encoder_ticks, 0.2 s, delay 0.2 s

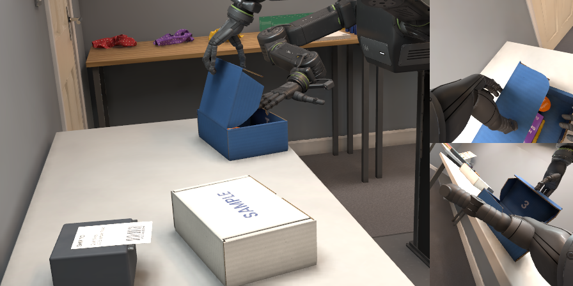R joints 73 11 -98 110 8 -66 81, 459 158 823, 35 25 -90, 72 54 43, 81, tips 103 2 27, 22 121 81, 2 130 84, -16 122 82, -36 103 70. L joints 121 44 -117 84 100 -61 25, 606 234 997, -13 2 -99, -97 22 13, 59, tips 13 -3 105, 18 -75 106, 3 -75 105, -11 -75 102, -22 -75 92. Torso joints 608. Base. Camera 877 1737 1270, -14 -95 -29, -98 17 -7
2876,2169,934,3296,2142,1300,2973,81,103,2,27,22,121,81,2,130,84,-16,122,82,-36,103,70,3429,2551,720,3005,3191,1350,2331,59,13,-3,105,18,-75,106,3,-75,105,-11,-75,102,-22,-75,92,608,0,0,2048

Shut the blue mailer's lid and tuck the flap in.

2875,2167,934,3288,2161,1303,2971,81,102,1,27,23,123,79,5,138,73,-12,120,85,-29,100,75,3420,2565,700,3043,3161,1353,2386,56,13,-6,105,18,-75,106,3,-75,105,-11,-75,102,-23,-76,91,607,0,0,2048
